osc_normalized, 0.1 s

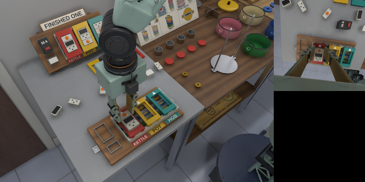R 604 -471 80, 0 0 -100, -100 1 0, 42. Base. Camera 830 -112 747, -38 -48 -79, -80 61 1

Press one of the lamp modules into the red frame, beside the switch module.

[0.000, 0.000, 0.000, 0.000, 0.000, 0.000, 0.63, 0.000, 0.000, 0.000]
